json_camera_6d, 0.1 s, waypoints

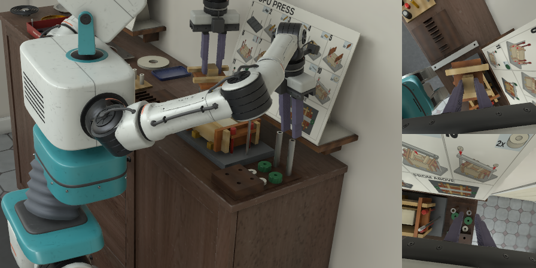R 230 -12 1704, 8 84 53, 56 40 -73, 32. L 30 -183 1883, -5 88 47, 97 -6 22, 29. Base. Camera 913, 5 -88 -46
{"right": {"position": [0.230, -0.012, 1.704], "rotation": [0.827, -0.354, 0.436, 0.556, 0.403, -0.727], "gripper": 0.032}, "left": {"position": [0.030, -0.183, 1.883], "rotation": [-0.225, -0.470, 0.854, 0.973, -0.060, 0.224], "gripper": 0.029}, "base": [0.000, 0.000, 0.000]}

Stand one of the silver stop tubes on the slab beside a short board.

{"right": {"position": [0.229, -0.012, 1.705], "rotation": [0.827, -0.355, 0.436, 0.556, 0.404, -0.726], "gripper": 0.032}, "left": {"position": [0.063, -0.105, 1.851], "rotation": [-0.537, -0.418, 0.733, 0.843, -0.218, 0.493], "gripper": 0.000}, "base": [0.000, 0.000, 0.000]}
